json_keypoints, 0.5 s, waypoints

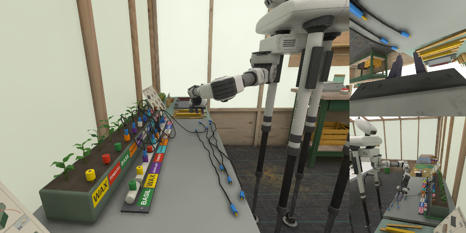R 555 -224 92, -21 -63 -75, 95 -32 -1, 30. Base. Camera 630 975 413, 9 -96 -28, -100 -8 -2
{"arm": {"points": [580.9, -149.0, 181.9, 531.6, -216.2, 92.1, 578.7, -232.0, 91.8]}, "base": [0.0, 0.0, 0.000]}

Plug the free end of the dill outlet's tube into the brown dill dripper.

{"arm": {"points": [549.5, -143.1, 123.8, 516.4, -228.4, 39.3, 583.3, -227.9, 39.0]}}
